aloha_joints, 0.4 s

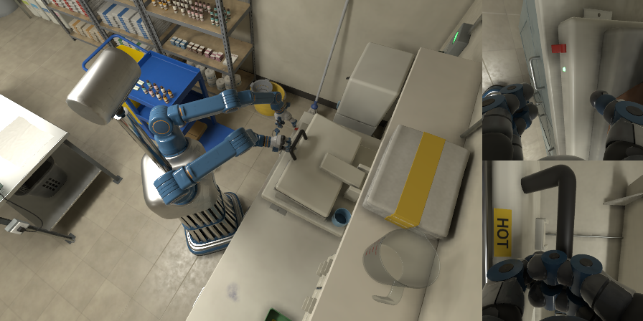R joints -17 79 5 91 -138 92 152, 620 -33 1200, 90 -43 -5, 4 -4 100, 0, tips 0 -27 116, 15 -20 88, -15 -21 85. L joints -2 87 -44 46 66 46 90, 685 198 1038, 33 -32 -89, 63 -63 46, 66, tips 0 45 116, 15 -43 117, -15 -43 117. Torso joints 473. Camera 297 -636 2383, 3 45 -89, 96 -26 -9
[-0.028, 1.511, -0.775, 0.806, 1.160, 0.811, 1.569, 0.57, 0.000, 0.045, 0.116, 0.015, -0.043, 0.117, -0.015, -0.043, 0.117, -0.295, 1.370, 0.094, 1.597, -2.414, 1.600, 2.660, 0.00, 0.000, -0.027, 0.116, 0.015, -0.020, 0.088, -0.015, -0.021, 0.085, 0.473]

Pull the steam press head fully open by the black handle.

[-0.028, 1.515, -0.777, 0.799, 1.159, 0.812, 1.575, 0.57, 0.000, 0.045, 0.116, 0.015, -0.043, 0.117, -0.015, -0.043, 0.117, -0.292, 1.331, 0.092, 1.611, -2.414, 1.581, 2.647, 0.00, 0.000, -0.028, 0.116, 0.015, -0.020, 0.088, -0.016, -0.013, 0.099, 0.473]
